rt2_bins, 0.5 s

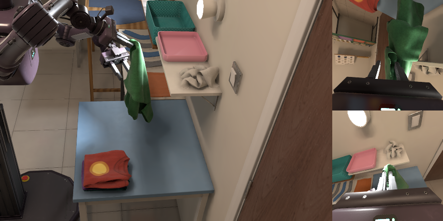R 500 -71 557, 83 11 -54, -1 -98 -20, 5. L 488 -57 403, 44 -82 -38, 88 47 0, 40. Base. Camera 410 -1249 1203, 17 76 -63, 99 -14 9

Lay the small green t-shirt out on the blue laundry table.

0 128 128 128 128 128 128 240 132 120 123 128 128 128 162 128 128 128
